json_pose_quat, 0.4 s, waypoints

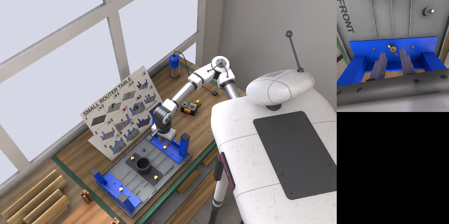R 392 365 81, 0 1 -100, 68 73 0, 30. Base. Camera -457 456 1392, 62 -9 -78, -19 -98 -4
{"arm": {"position": [0.392, 0.365, 0.081], "rotation": [0.002, -0.366, -0.931, -0.003], "gripper": 0.030}, "base": [0.000, 0.000, 0.000]}

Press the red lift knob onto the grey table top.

{"arm": {"position": [0.437, 0.323, 0.145], "rotation": [0.046, -0.435, -0.899, -0.031], "gripper": 0.046}}
